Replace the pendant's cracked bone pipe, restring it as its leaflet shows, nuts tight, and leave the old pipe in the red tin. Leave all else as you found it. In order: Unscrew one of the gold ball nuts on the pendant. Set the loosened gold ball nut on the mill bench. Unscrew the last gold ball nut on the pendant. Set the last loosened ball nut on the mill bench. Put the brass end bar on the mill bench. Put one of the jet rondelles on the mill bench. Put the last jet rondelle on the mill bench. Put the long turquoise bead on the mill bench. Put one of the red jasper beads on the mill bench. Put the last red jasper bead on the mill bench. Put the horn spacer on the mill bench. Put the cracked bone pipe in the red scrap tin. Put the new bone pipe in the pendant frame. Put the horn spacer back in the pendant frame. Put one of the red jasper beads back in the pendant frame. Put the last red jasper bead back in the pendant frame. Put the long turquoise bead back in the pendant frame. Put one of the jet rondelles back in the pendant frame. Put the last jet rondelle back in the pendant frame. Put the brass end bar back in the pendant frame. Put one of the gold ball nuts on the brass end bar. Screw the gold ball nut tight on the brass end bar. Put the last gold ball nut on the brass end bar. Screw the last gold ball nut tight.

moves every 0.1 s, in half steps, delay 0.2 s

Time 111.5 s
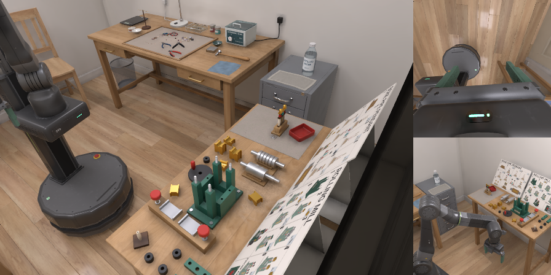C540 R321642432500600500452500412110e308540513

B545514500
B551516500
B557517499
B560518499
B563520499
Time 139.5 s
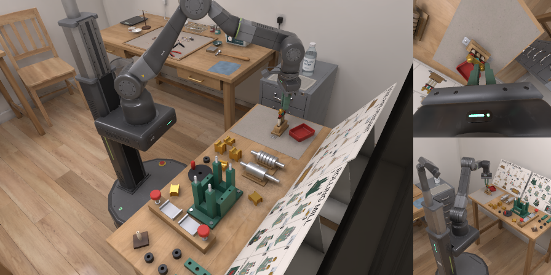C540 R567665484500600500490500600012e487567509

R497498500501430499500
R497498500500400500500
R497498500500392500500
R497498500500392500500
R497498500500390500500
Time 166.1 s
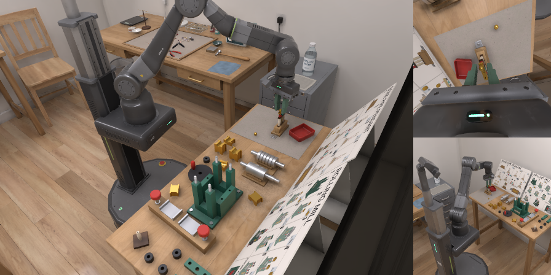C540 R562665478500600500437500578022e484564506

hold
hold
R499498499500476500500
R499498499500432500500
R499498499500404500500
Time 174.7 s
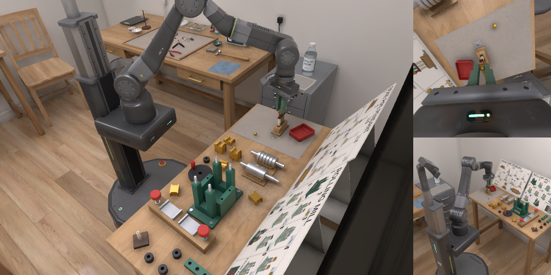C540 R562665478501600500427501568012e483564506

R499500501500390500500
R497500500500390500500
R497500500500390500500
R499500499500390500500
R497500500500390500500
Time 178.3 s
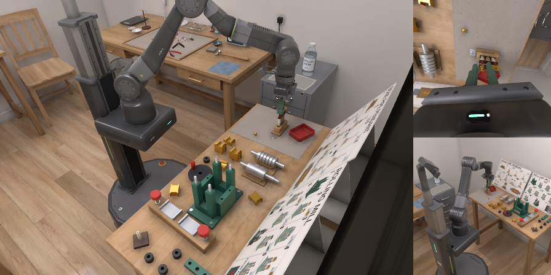C540 R562665478500600499557501582019e484565507

R497498500500610500500
R497498500500610500500
R499500499500610500500
R499498499500610500500
R497498500500610500500
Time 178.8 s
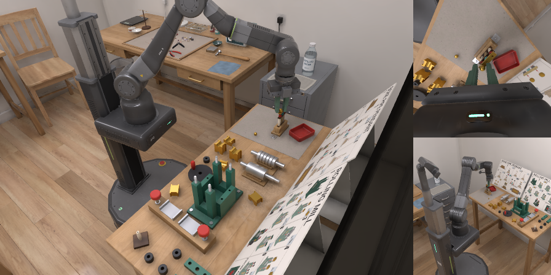C540 R562665478500600500600500502019e484564506

R497498500500610500500
R497500500500610500500
R497500500500608500500
R497498500500608500500
R499498499500610500500
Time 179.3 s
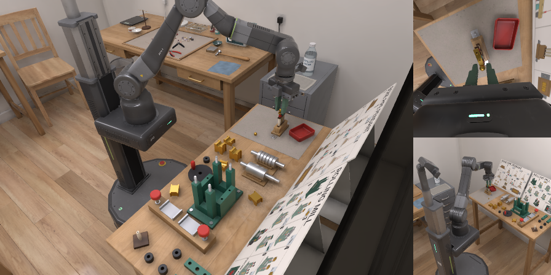C540 R562665478500600500552500415019e484564506

R499498499500610500500
R497498500500610500500
R497498500500610500500
R497498500500610500500
R499498499500610500500
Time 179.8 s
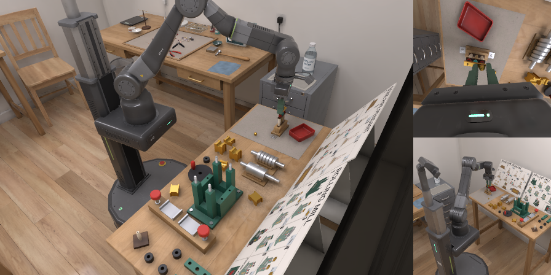C540 R562665478500600500452500412019e484565506

R500498500501610499500
R499498501501610499500
R497498500500610500500
R497498500500610500500
R497498500500610500500
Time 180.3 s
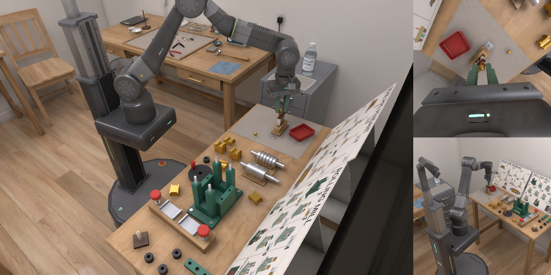C540 R562665478500600501400500498019e484565506

R497498500500610500500
R499498499500610500500
R499500499500610500500
R497500500500610500500
R497498500497584500500
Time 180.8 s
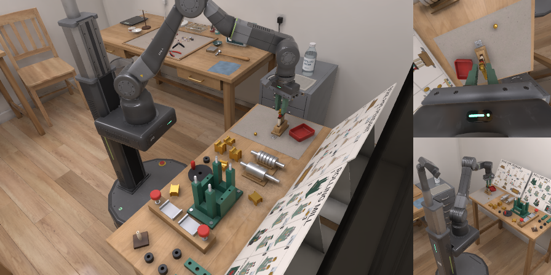C540 R562665478500600500448500585019e484564506

R497496500499540499500
R497498500500510500500
hold
hold
R497498500500498500481
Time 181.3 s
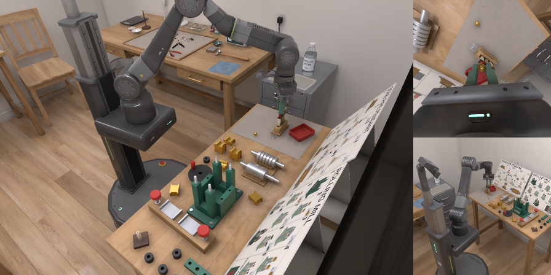C540 R562665478500600500495500600019e484564506

hold
hold
hold
hold
hold
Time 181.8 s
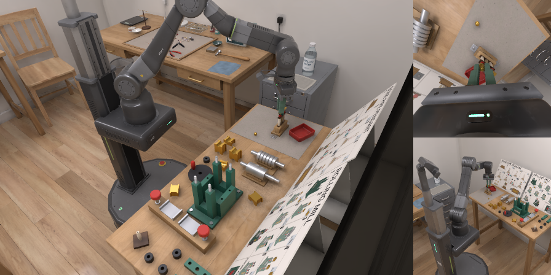C540 R562665478500600500494500600012e484564506

R499498499500476500500
R500498500501432499500
R500498500501400499500
R497498500500392500500
R497498500500390500500
R497498500500390500500
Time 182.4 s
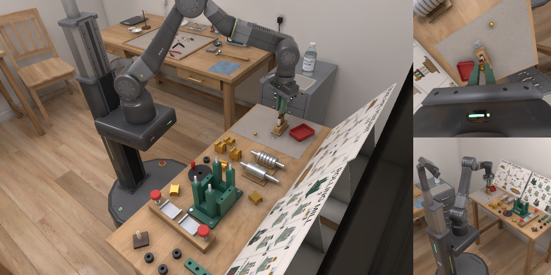C540 R562665478500600500443500582012e484565506

R497500500500390500500
R497500500500390500500
R497498500500390500500
R497498500501390501500
R497498500501390501500
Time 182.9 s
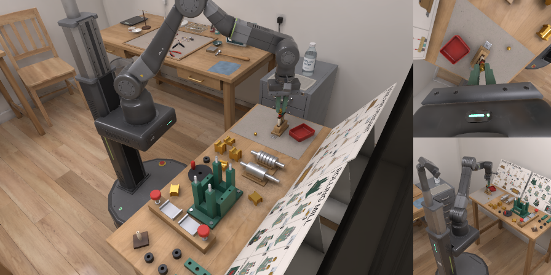C540 R562665478500600500402500481012e484564506

R499498499500390500500
R497498500500390500500
R497498500500390500500
R497498500500390500500
R497498500501390499500
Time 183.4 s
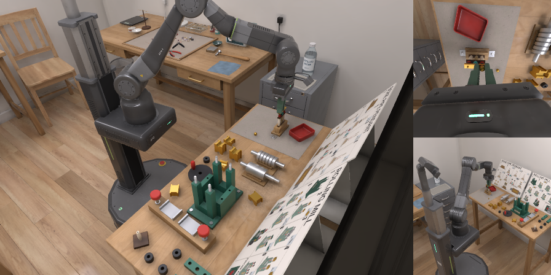C540 R562665478500600500468500405012e484564506

R499500501501390499500
R499500499500390500500
R497498500500390500500
R497498500500392500500
R497500500500390500500
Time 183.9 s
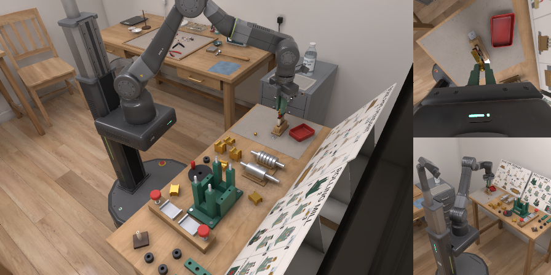C540 R562665478500600500558500418012e484564506

R497500500500390500500
R499498499500390500500
R499498499500390500500
R499500499500390500500
R497500500500390500500
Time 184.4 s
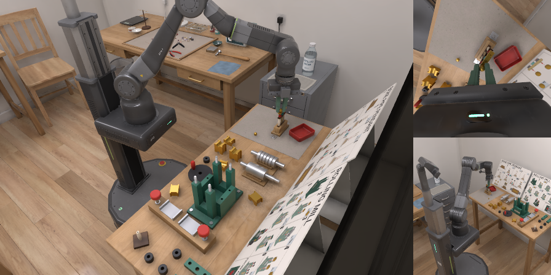C540 R562665478500600500600500509012e484565506

R497500500500390500500
R497500500501390499500
R497500500501416499500
R497498500500460500500
R497498500500490500500
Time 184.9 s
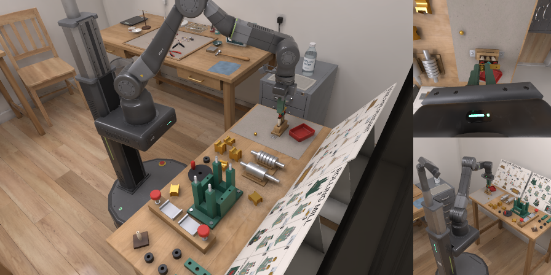C540 R562665478500600500544500590012e484565506

hold
hold
R499500499500500500510
R500500500500500500507
hold
R497498500
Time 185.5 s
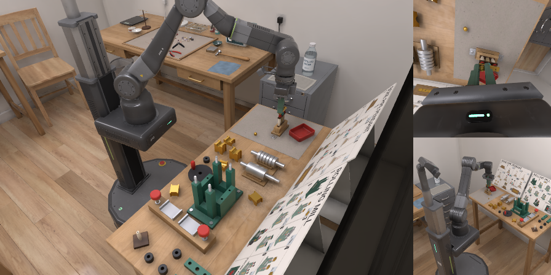C540 R562665478500600500535500594012e484564506

R497496500500526500500
R497498500500570500500
R497498500500600500500
R499498499500608500500
R499498499499610499500
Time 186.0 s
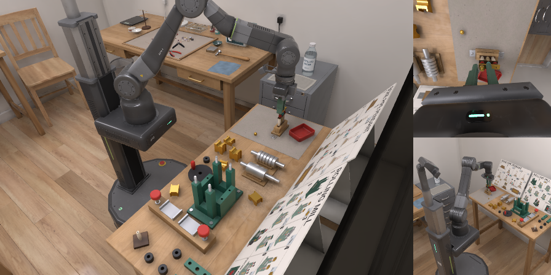C540 R562665478500600500565500576019e484565506

R497500500499610499500
R497498500500610500500
R497498500500610500500
R497498500500610500500
R497498500500610500500
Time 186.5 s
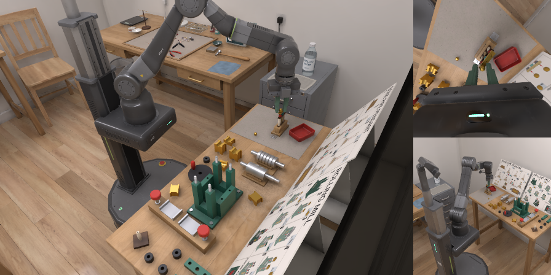C540 R562665478500600500600500492019e484565506

R499498499500610500500
R499498499500608500500
R497498500500608500500
R497498500500610500500
R497498500500610500500
